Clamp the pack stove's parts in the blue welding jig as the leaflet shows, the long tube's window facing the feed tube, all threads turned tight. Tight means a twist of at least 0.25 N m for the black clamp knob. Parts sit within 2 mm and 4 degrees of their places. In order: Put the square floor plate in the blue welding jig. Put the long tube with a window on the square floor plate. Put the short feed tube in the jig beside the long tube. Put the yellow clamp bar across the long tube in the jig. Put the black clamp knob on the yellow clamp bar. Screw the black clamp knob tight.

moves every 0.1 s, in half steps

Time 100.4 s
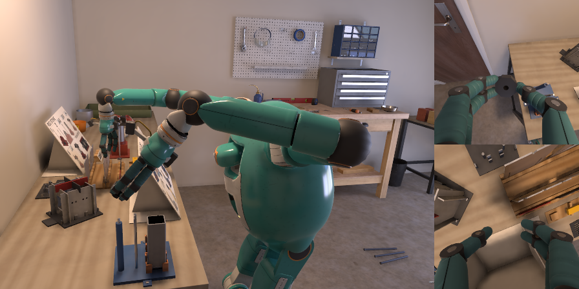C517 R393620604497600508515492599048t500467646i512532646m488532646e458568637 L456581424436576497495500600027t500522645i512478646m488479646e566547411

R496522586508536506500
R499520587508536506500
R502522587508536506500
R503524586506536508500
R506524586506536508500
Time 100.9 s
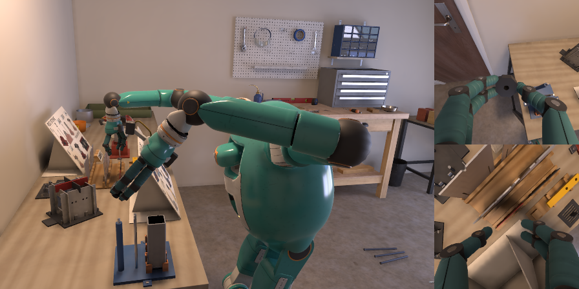C517 R393627627495599516548489587048t500467646i512532646m488532646e464569647 L456581424436576497495500600027t500523645i512479646m488480646e566547411

R508524587508536509500
R511526585508536509500
R512526584506536511500
R513526585506536511500
R516526585506536511500
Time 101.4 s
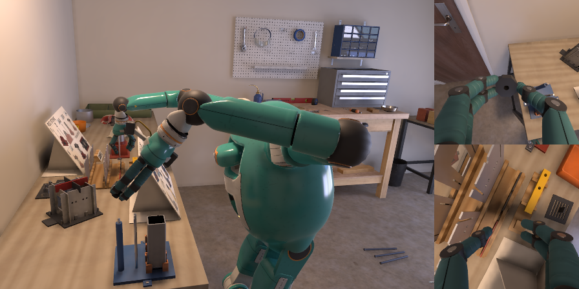C517 R396634650493597523575490566048t500467646i512532646m488532646e471571657 L456581424436576497496500600027t500523645i512479646m488480646e566547411

R518528584506536511500
R521528584505536512500
R521528581505534512500
R524528582506534513500
R524526576506532513500
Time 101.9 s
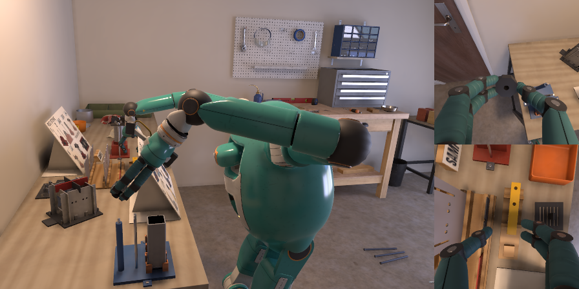C517 R401641671491595530592496540048t500467646i512532646m488532646e479572664 L456581424436576497495500600027t500523645i512479646m488480646e566547411

R519518557505524509500
R511510535502516506500
R504506515
hold
hold
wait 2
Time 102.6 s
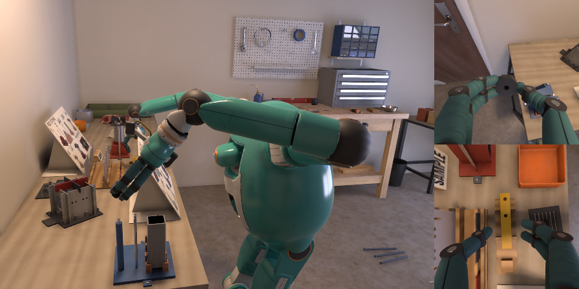C517 R404644680490594533596500528048t500467646i512532646m488532646e482572667 L456581424436577497495500600027t500523645i512479646m488480646e566547411

R500500500
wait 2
R497514503i500499500
R495530504500502500500t500501499i500500501
R495536504t500504499i500498500m500497500
R496532508t500502500i500498500m500498500
